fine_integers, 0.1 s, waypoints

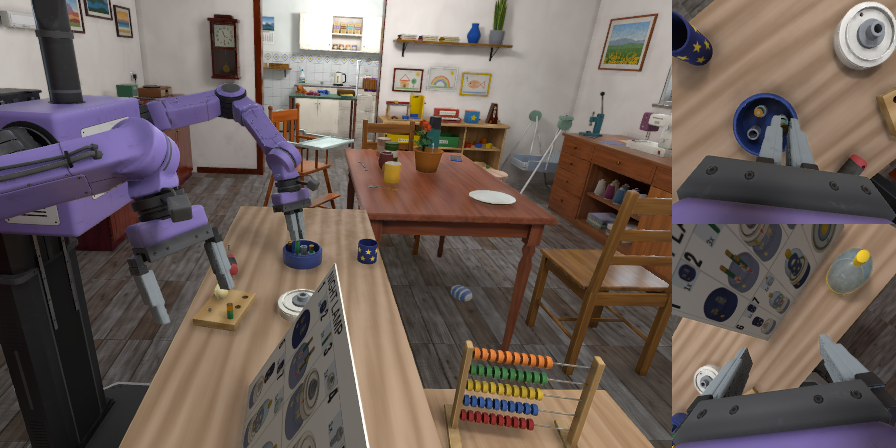R 446 -413 1002, 31 -15 -94, -63 -77 -9, 94. L 538 128 870, 21 -22 -95, -71 -70 0, 12. Base. Camera 643 -925 1328, 0 93 -37, 100 2 5
44647,-41304,100169,28734,-10501,5457,9400,53803,12831,86990,27549,-11557,4339,1178,0,0,0

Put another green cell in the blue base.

44586,-41373,100200,28843,-10459,5474,9400,53824,12822,86341,27538,-11556,4362,0,0,0,-8
